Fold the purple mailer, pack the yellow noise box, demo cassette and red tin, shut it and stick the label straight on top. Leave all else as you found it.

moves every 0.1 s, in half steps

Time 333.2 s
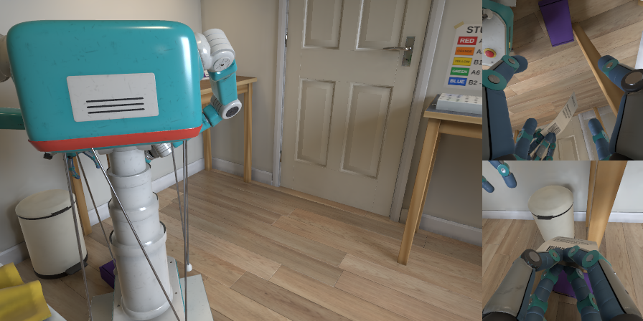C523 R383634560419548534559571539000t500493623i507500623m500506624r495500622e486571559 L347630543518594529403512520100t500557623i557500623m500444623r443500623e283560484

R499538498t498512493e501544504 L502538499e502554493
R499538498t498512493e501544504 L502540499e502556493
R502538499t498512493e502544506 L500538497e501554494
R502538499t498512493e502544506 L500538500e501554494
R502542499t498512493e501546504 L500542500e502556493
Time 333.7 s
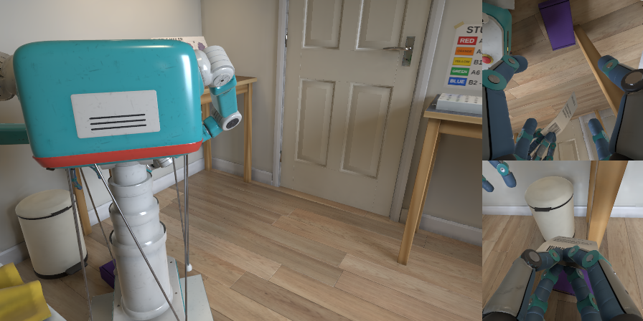C523 R383646560420549534559571539000t500493623i507500623m500506624r495500622e486583561 L348641543518594529403512520100t500557623i557500623m500444623r443500623e284574483

R500540500t498512493e501546504 L500540497e502556493
R500540500t498512493e501546504 L500540497e501554494
R500540497t498512493e501546504 L502540499e502554496
R500538497t498512492r521500484e501546504 L502538499e502554496
R499540498t498512492e501546504 L500540500e504556495
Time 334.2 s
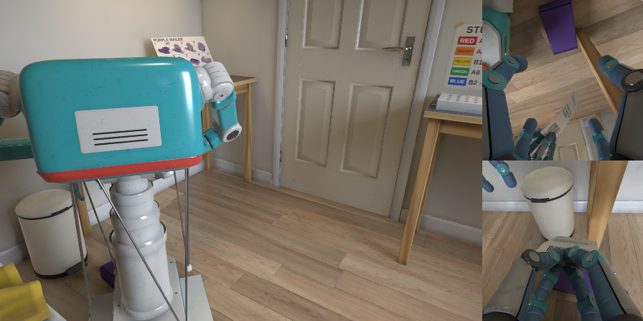C523 R383657559420549534559570539000t500493623i507500623m500506624r495500622e486596562 L348653542518594529403512520100t500557623i557500623m500444623r443500623e284589481

R500542500498500501500t498512493e501546504 L500542500e504556495
R500540500t498512493e502546506 L500540500e502552496
R500536497t498512493e502546506 L500536497e500552497
R500540497t498512493e501548504 L500540497e502554496
R500540500t498512493e501548504 L499540498e504554495
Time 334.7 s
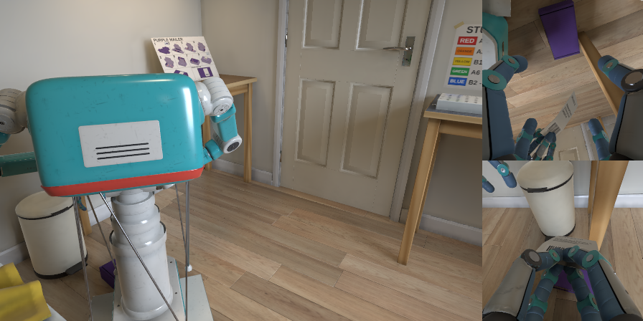C523 R383669559419549533559571538000t500493623i507500623m500506624r495500622e486608564 L348665542518594529403512520100t500557623i557500623m500444623r443500623e285603480

R500538500t498512493e500546507 L500538500e502552496
R500540500t498512493e500548507 L500540500e502554496
R502540499t498512493e500548507 L502540499e503556498
R500538500t498512493e502548506 L500540497e504556495
R499540498t498512493e501550504 L499542498e504556495
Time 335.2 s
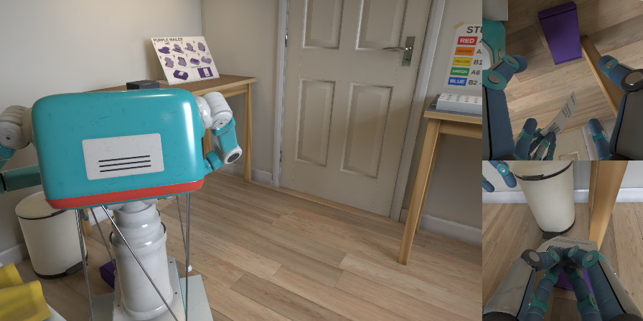C523 R383680559419549534559571538000t500493623i507500623m500506624r495500622e486621565 L348676542518594529403512520100t500557623i557500623m500444623r443500623e285618478

R499542498t498512493e501550504 L500542500e505556496
R500540497t498512493e502548506 L500538500e505556496
R502538499t498512493e502548506 L502538499e505556496
R500538500t498512493e500548507 L502538499e505554496
R500540500t498512493e502548506 L500538500e505554496
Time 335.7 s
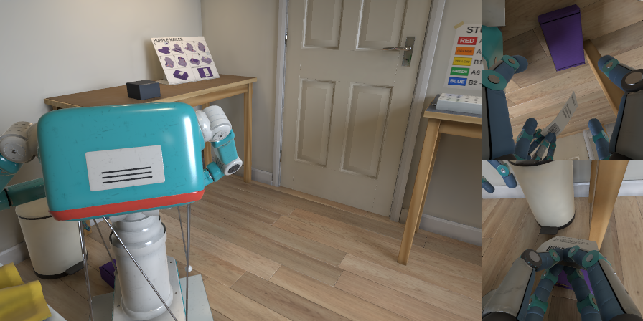C523 R383692559419549534559571538000t500493623i507500623m500506624r495500622e486634567 L348688542518594529403512520100t500557623i557500623m500444623r443500623e286633477

R500540500t498512493e502550506 L500540500e506556495
R500540500t498512493i483500489e502550506 L500542500e507558492
R500540500t498512493e502550506 L499540498e507558492
R500538500t498512493e502550506 L500538500e508556494
R499538498t498512493e502550506 L502538499e510558493
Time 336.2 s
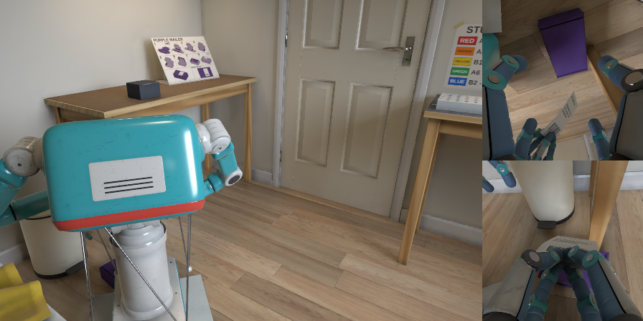C523 R383703559420549534559571538000t500493623i507500623m500506624r495500622e487648569 L348699542518594529403512520100t500557623i557500623m500444623r443500623e288648475

R499534498t498512493e502550506 L500536500e511558492
R500530500501500502500t498512493r521500485e503548508 L500530500e510556493
R500522503t498512493e504542509 L498522501e509550496
R500516500t498512493e502532506 L500516500e511540492
R500510500502500499500t498512493e501518502 L500510500e514528489
